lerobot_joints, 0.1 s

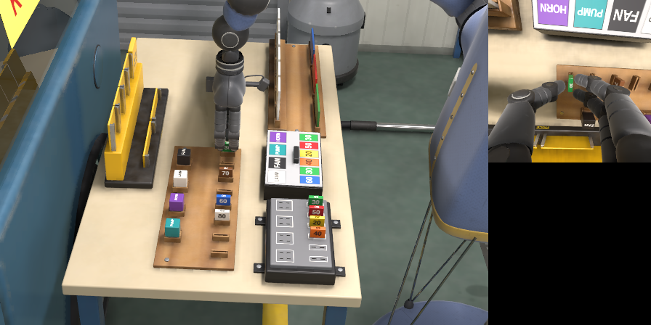R joints 123 16 -114 116 -63 21 91, 633 34 56, 1 0 -100, -12 99 0, 14, tips 0 -19 177, 15 18 178, -15 17 178. Torso joints 505. Camera 387 1488 1067, 11 -80 -59, -99 -16 3
{"j1.pos": 122.7, "j2.pos": 16.4, "j3.pos": -114.5, "j4.pos": 116.2, "j5.pos": -63.4, "j6.pos": 21.2, "j7.pos": 91.0, "grip.pos": 9, "thumb_x.pos": 0.0, "thumb_y.pos": -19.3, "thumb_z.pos": 176.7, "index_x.pos": 15.2, "index_y.pos": 17.7, "index_z.pos": 178.1, "middle_x.pos": -15.2, "middle_y.pos": 17.5, "middle_z.pos": 178.4, "t1.pos": 505.0}

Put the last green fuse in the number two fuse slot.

{"j1.pos": 122.2, "j2.pos": 16.3, "j3.pos": -114.7, "j4.pos": 116.5, "j5.pos": -63.2, "j6.pos": 20.3, "j7.pos": 91.4, "grip.pos": 10, "thumb_x.pos": 0.0, "thumb_y.pos": -19.2, "thumb_z.pos": 176.7, "index_x.pos": 15.2, "index_y.pos": 17.8, "index_z.pos": 178.1, "middle_x.pos": -15.2, "middle_y.pos": 17.6, "middle_z.pos": 178.3, "t1.pos": 505.5}
